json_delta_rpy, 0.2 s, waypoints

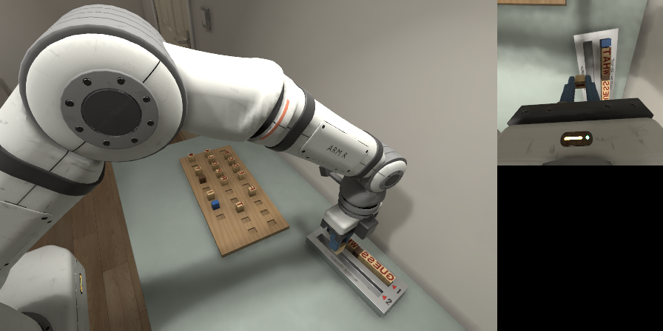R 688 -110 941, 0 0 -100, 100 4 0, 19. Base. Camera 360 -267 1417, 39 65 -65, 87 -50 1

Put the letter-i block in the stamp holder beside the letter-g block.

{"arm": {"position": {"x": 19.2, "y": -54.7, "z": -1.3}, "rotation": {"roll": -0.1, "pitch": -0.5, "yaw": 1.5}, "grip": 0.08}, "base": {"forward": -0.2, "left": 0.0, "turn_left": 0.0}}
